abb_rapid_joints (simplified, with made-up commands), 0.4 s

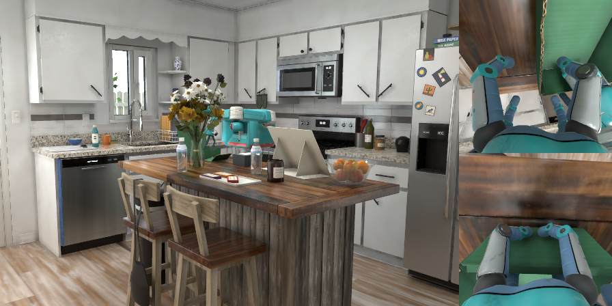R joints 103 39 -107 93 -73 62 112, 469 -126 961, 0 -2 -100, -71 71 -1, 17, tips 0 -16 120, 15 0 120, 0 15 120, -15 0 120. L joints 98 20 -80 101 -96 71 146, 369 -82 1020, 17 -21 -96, 73 68 -3, 88, tips 0 51 123, 50 0 123, 0 -50 123, -50 0 123. Torso joints 489. Base. Camera 2311 2411 1340, -65 -75 -12, -75 66 0
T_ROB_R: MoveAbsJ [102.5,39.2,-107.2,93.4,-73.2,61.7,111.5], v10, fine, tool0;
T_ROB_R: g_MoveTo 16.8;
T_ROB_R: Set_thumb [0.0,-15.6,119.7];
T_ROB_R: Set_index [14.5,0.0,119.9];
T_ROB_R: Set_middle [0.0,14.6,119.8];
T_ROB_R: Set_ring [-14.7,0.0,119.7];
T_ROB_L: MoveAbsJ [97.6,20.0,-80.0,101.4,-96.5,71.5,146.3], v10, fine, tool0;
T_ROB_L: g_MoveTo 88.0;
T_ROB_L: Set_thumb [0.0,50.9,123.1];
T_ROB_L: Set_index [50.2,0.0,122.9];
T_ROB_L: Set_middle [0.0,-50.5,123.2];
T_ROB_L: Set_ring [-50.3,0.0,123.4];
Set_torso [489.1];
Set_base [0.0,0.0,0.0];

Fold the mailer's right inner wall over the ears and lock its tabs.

T_ROB_R: MoveAbsJ [102.5,39.2,-107.2,93.4,-73.2,61.7,111.6], v10, fine, tool0;
T_ROB_R: g_MoveTo 2.2;
T_ROB_R: Set_thumb [0.0,-13.9,118.7];
T_ROB_R: Set_index [8.5,-2.0,117.9];
T_ROB_R: Set_middle [0.0,10.2,117.1];
T_ROB_R: Set_ring [-10.6,-2.0,118.7];
T_ROB_L: MoveAbsJ [97.1,18.6,-80.5,99.1,-97.0,71.0,145.4], v30, fine, tool0;
T_ROB_L: Set_thumb [0.0,51.2,123.3];
T_ROB_L: Set_index [50.3,0.0,123.1];
T_ROB_L: Set_middle [0.0,-50.8,123.1];
T_ROB_L: Set_ring [-50.2,0.0,123.2];
